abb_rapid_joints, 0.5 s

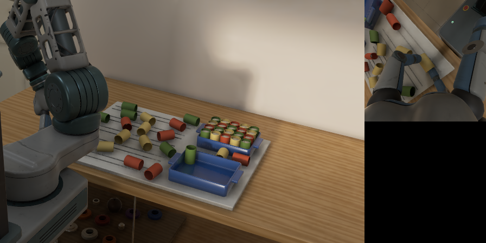R joints 9 -72 25 127 25 58 -41, 380 86 46, -3 -57 -82, 4 82 -57, 32, tips 0 -25 158, 124 0 138, 0 25 158, -124 0 138. Torso joints 536. Base. Camera -736 -620 764, 85 29 -44, 37 -93 9
MoveAbsJ [8.5,-72.4,24.6,127.4,25.3,58.1,-41.2], vmax, fine, tool0;
g_MoveTo 31.6;
Set_thumb [0.0,-25.4,157.5];
Set_index [123.9,0.0,138.3];
Set_middle [0.0,25.1,157.5];
Set_ring [-123.9,0.0,138.3];
Set_torso [535.8];
Set_base [0.0,0.0,0.0];

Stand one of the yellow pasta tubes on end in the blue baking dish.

MoveAbsJ [9.2,-72.6,23.4,128.4,25.7,58.0,-42.0], vmax, fine, tool0;
g_MoveTo 15.3;
Set_thumb [0.0,-16.4,157.6];
Set_index [123.7,0.0,138.2];
Set_middle [0.0,16.6,157.6];
Set_ring [-123.7,0.0,138.2];
